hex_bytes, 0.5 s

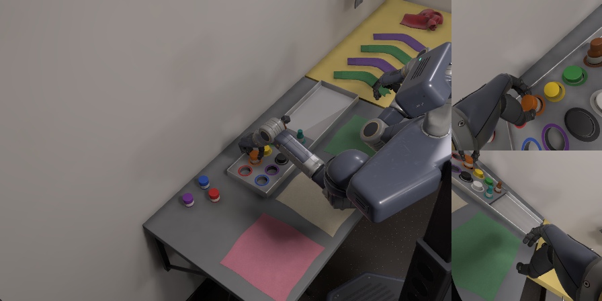R 469 1227 1377, 0 100 0, -79 0 62, 46, tips 15 16 124, 24 77 125, 7 77 125, -10 40 66, -22 39 59. L -34 1341 1252, 0 100 0, 69 0 -73, 31, tips 15 -23 124, 24 -69 125, 6 -69 126, -10 -43 56, -22 -42 51. Base. Camera 2207, -8 72 69, 99 11 0

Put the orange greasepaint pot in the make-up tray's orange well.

80080080080080080083D8008008008008008008008008008008008008008008007FE8038A3800800800D45800800800800800800800800800800800800800800800800800800
